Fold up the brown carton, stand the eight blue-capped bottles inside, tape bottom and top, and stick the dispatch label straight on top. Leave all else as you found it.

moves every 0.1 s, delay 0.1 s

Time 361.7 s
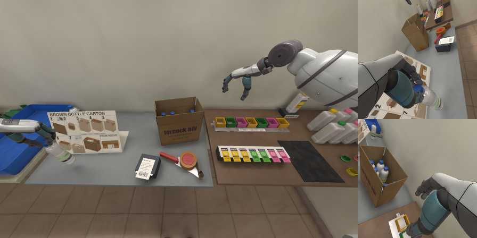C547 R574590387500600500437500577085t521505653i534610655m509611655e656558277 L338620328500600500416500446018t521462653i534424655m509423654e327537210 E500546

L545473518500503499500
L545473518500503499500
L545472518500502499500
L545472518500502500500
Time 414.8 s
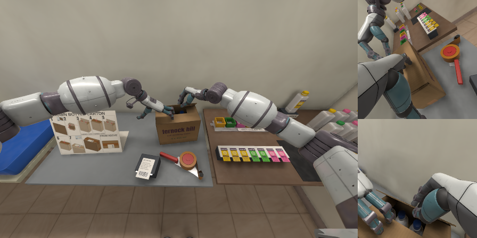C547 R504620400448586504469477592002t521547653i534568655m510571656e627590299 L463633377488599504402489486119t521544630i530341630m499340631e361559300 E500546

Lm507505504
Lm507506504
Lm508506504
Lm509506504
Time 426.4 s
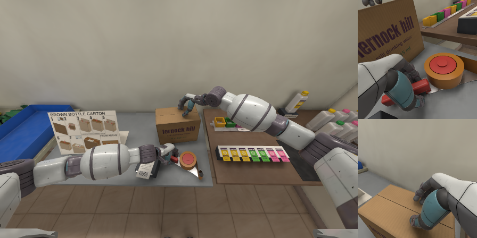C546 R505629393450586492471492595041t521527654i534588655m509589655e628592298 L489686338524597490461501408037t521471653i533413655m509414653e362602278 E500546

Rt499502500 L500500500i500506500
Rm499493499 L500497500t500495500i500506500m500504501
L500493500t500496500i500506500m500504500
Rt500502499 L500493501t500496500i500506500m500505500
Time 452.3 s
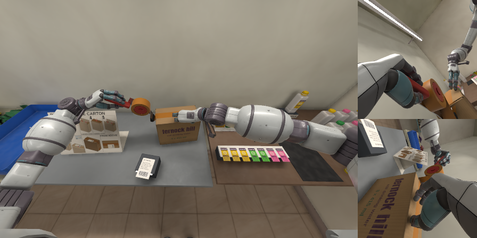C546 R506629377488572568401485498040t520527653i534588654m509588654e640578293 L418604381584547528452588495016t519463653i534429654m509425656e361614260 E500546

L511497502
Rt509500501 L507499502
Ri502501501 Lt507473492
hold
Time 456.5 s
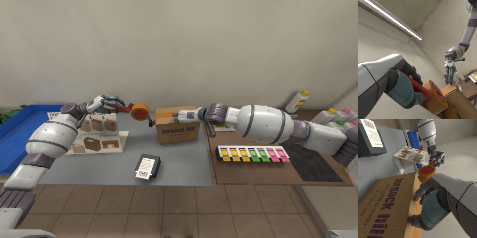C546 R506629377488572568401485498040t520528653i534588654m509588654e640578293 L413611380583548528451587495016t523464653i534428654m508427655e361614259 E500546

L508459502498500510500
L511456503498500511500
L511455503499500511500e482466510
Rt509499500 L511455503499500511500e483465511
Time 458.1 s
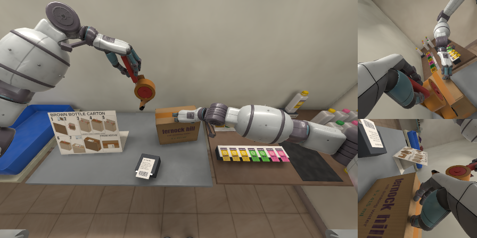C546 R505629377488572568401485498040t520528653i534588655m509588654e639578293 L445560385520596519403522489016t522465654i534429654m509428654e357568294 E500546

hold
Lt502470490m499513493
L499500502500500500500
Ri503502500
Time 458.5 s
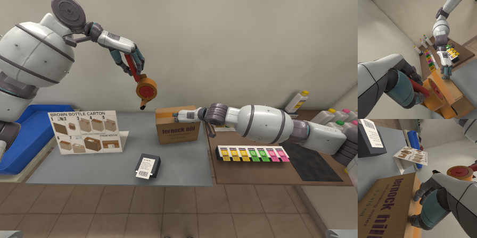C546 R506629377488572568401485498040t520528653i534588655m509588654e640578293 L447559385517597519402519489016t522465654i534429654m509428654e359567297 E500546

hold
L501500502500500500500
L506501502
Rt509499500 L514502503499499500500
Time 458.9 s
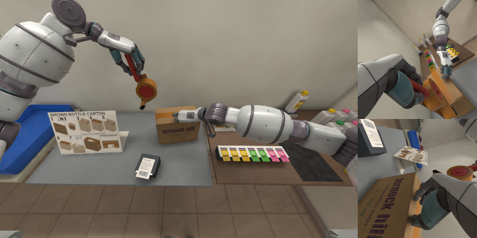C546 R506629377488572568401485498040t520528653i534589655m509588654e639578293 L447559385516597519402518489016t522465654i534429654m510428654e359567297 E500546

L527504506498498499500
L538505508497498499500
L546507508497498500500
L550507508497497500500e525501523
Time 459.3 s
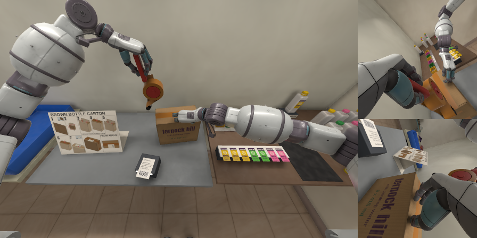C546 R506629377488572568401485498040t520528653i534588654m509588654e640578293 L458561387516597516403518487016t522465654i534429654m510428654e365568303 E500546

L552505508e527499524
L552504508498498500500e530499524
L552504508499499501500e533498524
L552504508500500501500e534496524
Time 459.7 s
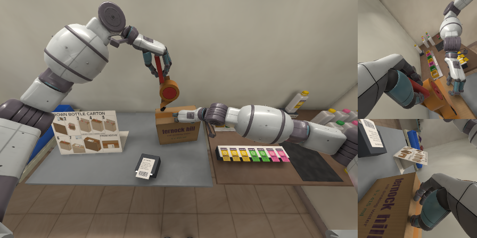C546 R506629377488572568401485498040t520528653i534588654m509588654e640578293 L480563389514598513403516483016t522465654i534429654m510428654e377568313 E500546

L552504508500500502500
L552504508500499503500
L552504508500500503500
Ri502501501 L552506508500500504500
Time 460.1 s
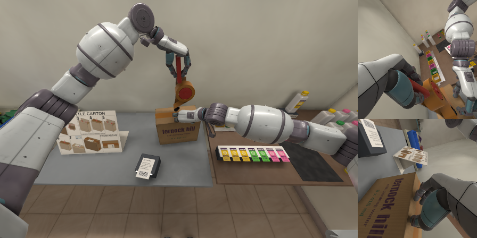C546 R506629377488572568401485498040t520528653i534588654m509588654e640578293 L502565392510599512402512482016t522465654i534429653m510428654e393565324 E500546

L552508508500500504500
L552507508500500504500
Rt509500501 L552507508500500505500e546487516
L552508508500500505500t503469490i497517493m498512494e547485514
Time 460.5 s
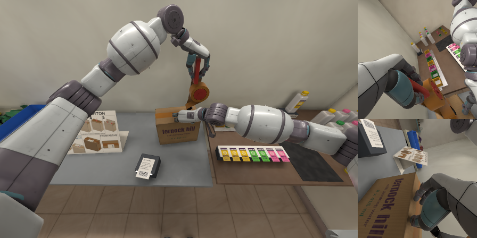C546 R506629377488572568401485498040t520528653i534588655m509588654e639578293 L525568395503599511402505482016t522465654i534429653m510428654e412562332 E500546

L552508509500500505500e549486512
L552509508500500505500e551488510
L549510508500500504500e549489507
L544513508500500504500
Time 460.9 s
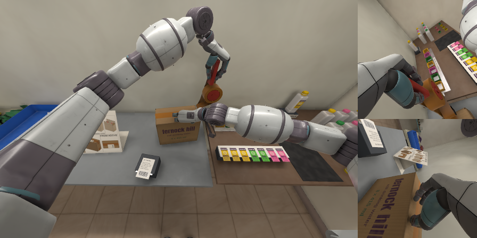C546 R506629377488572568401485498040t520528653i534588655m509588654e639578293 L547571397495599510402497482016t521465654i534429654m508428654e434556338 E500546

L533519507500500504500
L523527505501500503500
L511533504501500502500
Rt509498500 L504537503500500502500
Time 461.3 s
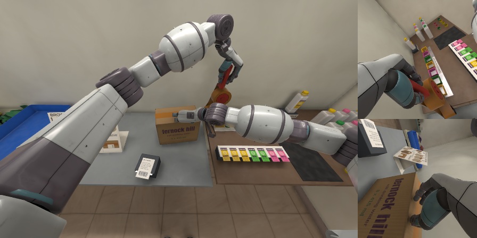C546 R505629377488572568401485498039t520529653i534589655m509588654e639578293 L562579399489599509402490483016t521465654i534429654m508428654e450555338 E500546

L501536502500500502500
L502532502500500502500
L501523502e501507498
Ri503502500 L501514501e500503499
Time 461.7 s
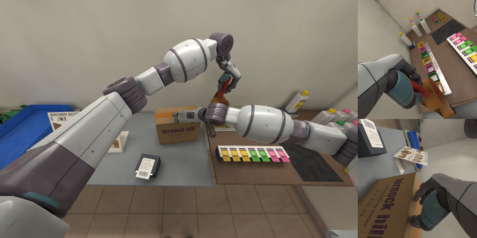C546 R506629377488572568401485498040t520527653i533588655m509588654e640578293 L564595400485598509402487483016t521465654i534429654m508428654e452562337 E500546

L499507501e500501500
Rt509499501 Le500502501
hold
hold
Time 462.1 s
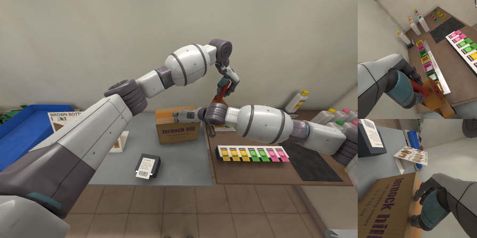C546 R506629377488572568401485498040t520528653i534588654m509588654e639578293 L564599400485598509402487483016t521465654i534429653m508428654e452563337 E500546

hold
hold
hold
hold
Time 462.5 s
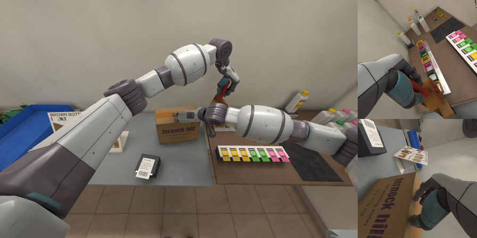C546 R506629377488572568401486498040t520528653i534589654m509588654e639578293 L564599400485598509402487483016t521465654i534429653m508428654e452563337 E500546

hold
Ri502500501 L493500501499500502500
L487499500499500504500
L483498500499500505500
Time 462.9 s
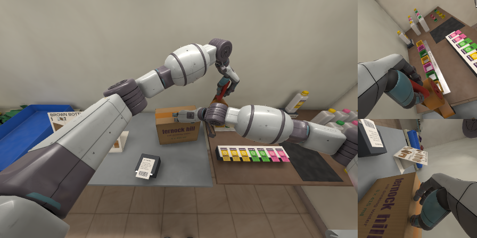C546 R506629377488572568401485498040t520528653i534589654m509588654e639578293 L563599399484598509403486483016t521465654i534429653m508428654e451563337 E500546

L482498499499500505500
L481498499499500505500
L480498500499500505500
L480498500499500506500
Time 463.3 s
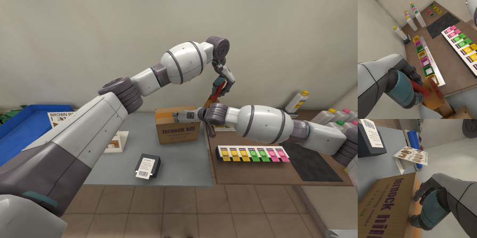C546 R506629377488572568401485498040t520528653i534588655m509588654e639578293 L555598398477597508404479483016t521465654i534430653m508428653e447561337 E500546

L481498499499500506500t503467489m500510496
L480499499499500507500t502469490
L481500500498500507500
L486501501t501473491m499515494
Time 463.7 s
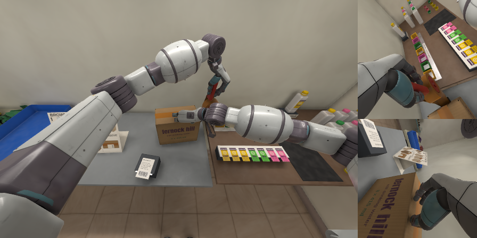C546 R505629377488572568401485498040t520529653i534589655m509588654e639578293 L547596397473596509405475483016t523462653i534426654m509425654e441560337 E500546

Rt509497501
L494503502498499508500t500476491m499517492
hold
Ri502500500 L495502502
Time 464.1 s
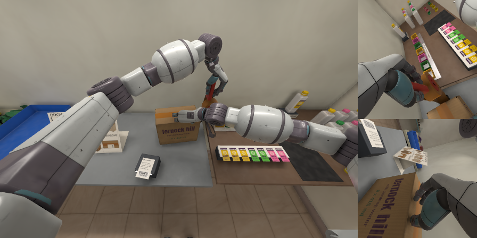C546 R505629377488572568401485498040t520528653i534588655m509588654e639578293 L545596397475596509404477483017t523461653i535424655m510424655e439561337 E500546

L494499502498500508500
L492495501498500507500
L490488501498499506500
L489483501498499505500e500482503
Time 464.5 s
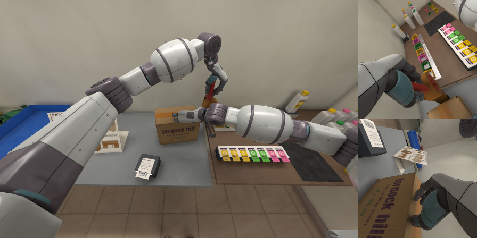C546 R505629377488572568401485498040t520528653i534589655m509588654e639578293 L544594397476597509404478483017t523461653i535424655m510424654e438561337 E500546

L487481501499500504500e497482503
Rt509497501 L485483501499500503500e494487501
Ri502499500 L480487500499500501500e487494499
Rt509496500 L476491500499499499500e479501497
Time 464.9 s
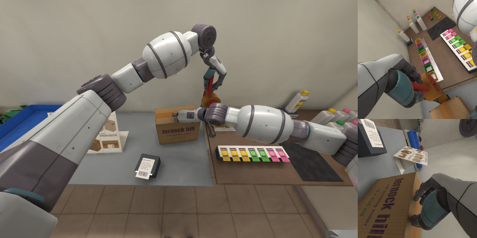C546 R505629377488572568401485498040t520529653i534589655m509588654e639578293 L541586396483598510403485483017t523461653i535424655m510424654e432559337 E500546

L473495499500499496500e473507494
L471497499500500495500e470509492
L470499499500500495500e470510490
Rt509497501 L471502499499500494500e471513489
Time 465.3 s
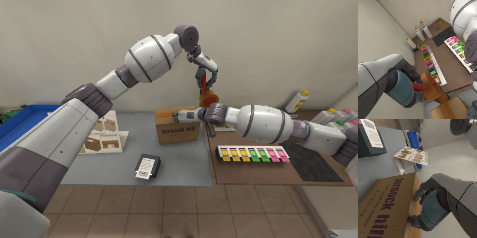C546 R505629377488572568401485498040t520527653i534588654m509588654e639578293 L532583395500599512402502483017t523461653i535424655m510424654e418565333 E500546

L472504499499500494500
L472505499500500494500t499476492i495523491m498517493
L472505499500500494500
L472505499500501494500
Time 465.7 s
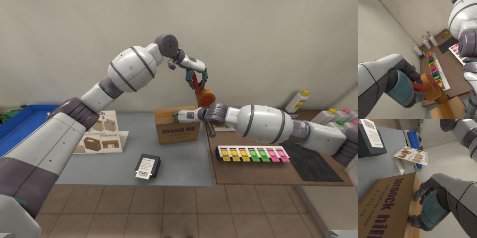C546 R505629377488572568401485498040t520527653i534588654m509588654e639578293 L522583394518597514404520483017t523461653i534424655m510424654e404576325 E500546

L474504500500501493500
L475503500500500494500
L475503499499500494500
Rt510498501 L476503499500500494500
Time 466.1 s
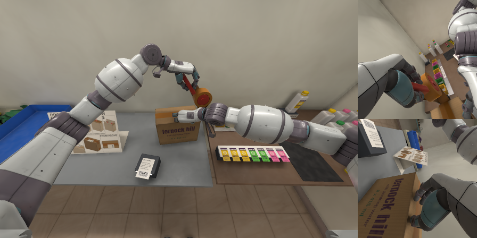C546 R505629377488572568401485498040t520527653i534588654m509588654e639578293 L513584393535592516409537484017t523462653i533424654m510425655e393586316 E500546

Rt510498502 L476505500500500496500
L476505500499500497500e483505486
L473504499499500499500e481501486
L469505498499500501500e480498487
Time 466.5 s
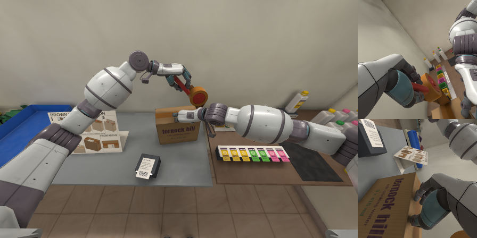C546 R506629377488572568401486498040t520528654i534588655m509588654e639578293 L504584392546587517414549484016t522462653i533425654m510425654e386593309 E500546

L466506498e479496487
L465506499t500473491m498515493e479495487
Rt510497500 L464505499e480495487
L464506499e480495487
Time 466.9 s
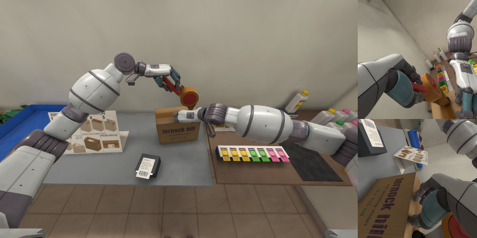C546 R506629377489572568401486499040t520528654i534588655m509588654e639579293 L489584390547586518415550484016t521462653i533426654m509425654e377593302 E500546

L464506499e480494486
L464506498e481493486
L464505498e482492486
L464506498e483492486
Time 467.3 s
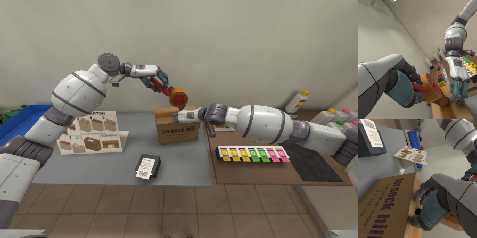C546 R506629377488572568401486498040t520527653i533588654m509588654e639578293 L474584388547586518415550484016t521462653i533426654m509425654e369592294 E500546

Ri503501501 L464505498e483492486
L464506498e484492486
L463506499e484492486
Rt510498500 L463506499e485492487
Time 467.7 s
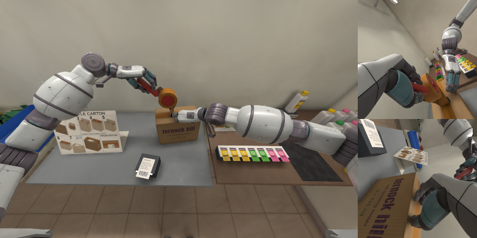C546 R506629377488572568401485498040t520527653i534588655m509588654e639578293 L459584386547586518415550484016t521462653i533426654m509425654e361591287 E500546

L464506499e485492487
L464506498e486492487
L465506498499501503500e487492487
Rt510499501i503502500 L467506499499500501500
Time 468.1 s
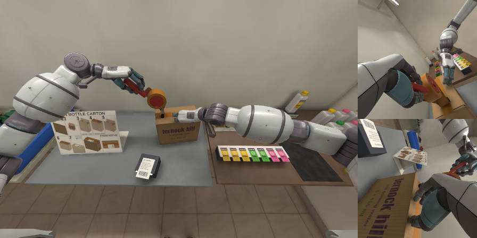C546 R505629377487572568401485498040t520527653i534588655m509588654e640578293 L443584384547586518415550485016t521462653i533426654m509425654e355589280 E500546

L473506500499500497500
L479506500499500492500
L485507501500500487500
L487507501501500485500t503472491
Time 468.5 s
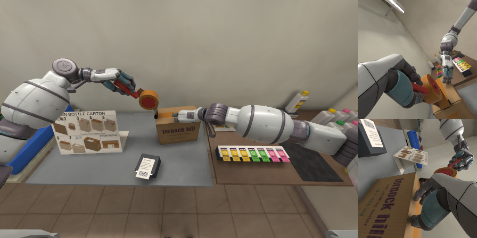C546 R506629377488572568401485498040t520528653i534588654m509588654e640578293 L433585383556581518420559485016t519463653i533428654m509425654e352590273 E500546

L485510500502500484500
L481513500502500484500t506472491m499516492e507523486
L478516500501500485500e509523487
L478516499501500486500e510522489
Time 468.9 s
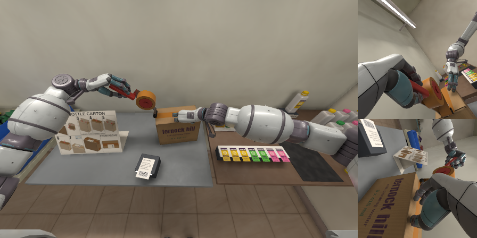C546 R506629377488572568401485498040t521528653i534588654m509588654e640578293 L427588382573565521436576487016t518463653i533429654m510425655e354600267 E500546

Ri502501501 L482514499501500488500e509518492
L488511500501500492500e507513495
L494506502500500496500t508472491m498517492e505507498
Rt509499501 Le502503500
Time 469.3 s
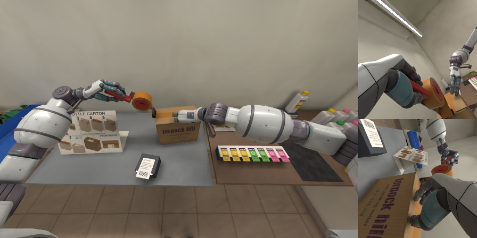C546 R506629377488572568401485498040t521527653i534588655m509588654e640578293 L420593381581554522447584488016t518463653i533429654m510425655e358607263 E500546

hold
L500501501500500498500
hold
hold
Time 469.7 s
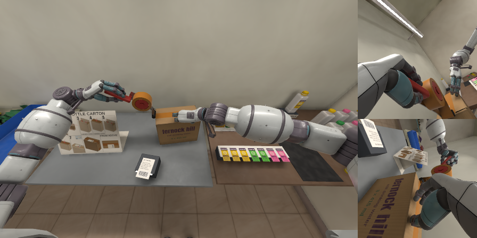C546 R506629377488572568401485498040t521528653i534588655m509588654e639578293 L420593381582554522448584488016t519463653i533428654m509425655e358608263 E500546

Ri502502500
hold
L501501502
L501501502500501498500t508472491m498517491
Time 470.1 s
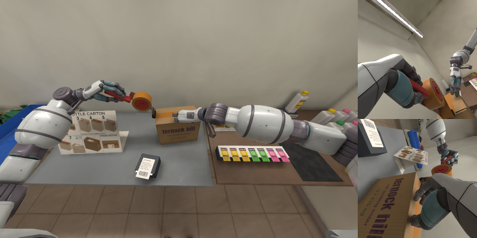C546 R506629377489572568401486498040t521528653i534589654m509588654e639578293 L420593381582554522448584488016t519463653i533428654m509425656e358608263 E500546

L501501502
hold
Rt509498500
hold
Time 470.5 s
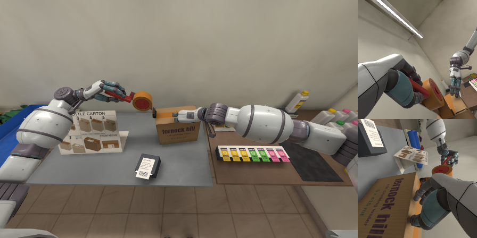C546 R506629377489572568401486498040t521528653i534589654m509588654e639578293 L421593381582553521448585489016t519463653i533428654m508425655e358608263 E500546

L497502502500499498500
Ri502501501 L492504501500499497500
L488507500501500496500
L487508500501500495500
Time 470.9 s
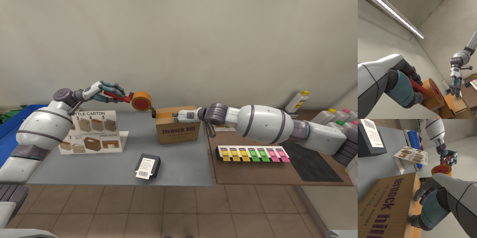C546 R506629377488572568401485498040t520528653i534588654m509588654e639578293 L418594381583552522450586488016t519463653i533428654m508425655e359609263 E500546

L490511500
L494514501500500497500e501502498
Rt509499501 L499513502e501502500
L502511502t508472491m500517491e503504501
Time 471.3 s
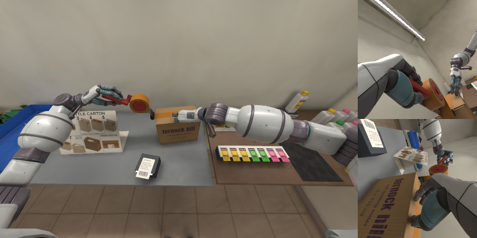C546 R506629377488572568401485498040t520527653i534588655m509588654e640578293 L415599381585548522453588489016t520463653i533428654m508426655e360611262 E500546

L503508502e504504501
Le502502501
hold
L500502501
